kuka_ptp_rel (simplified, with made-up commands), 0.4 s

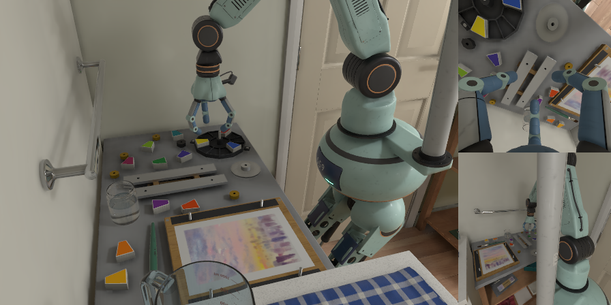R joints 7 14 112 2 45 -98, 422 -47 987, 1 1 -100, 0 100 1, 63, tips 0 -39 142, 34 20 142, -34 20 142. Torso joints 275. Base. Camera 599 806 1425, -23 -83 -51, -96 26 0

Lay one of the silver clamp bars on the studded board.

PTP_REL {A1 -3.53, A2 4.45, A3 -7.77, A4 -0.79, A5 3.24, A6 4.11}
